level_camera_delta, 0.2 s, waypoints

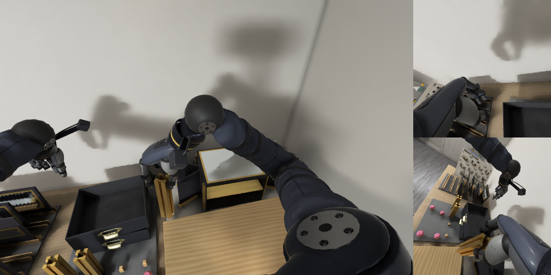R -110 357 313, -1 100 0, -98 -1 21, 22, tips 16 27 124, 23 64 125, 6 63 126, -10 43 56, -22 42 51. L -455 419 419, -5 100 3, 75 6 -66, 17, tips 15 -31 125, 24 -63 126, 6 -63 126, -10 -40 66, -22 -39 59. Base. Head -43 35. Camera 688, 0 57 82, 100 0 0

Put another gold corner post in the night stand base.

R646497569500539499486t502522493i499490497m499489496r500500500l500500500 L501500500500500500499t500499500i500500500m500500500r500500500l500500500 B500500500 E502501
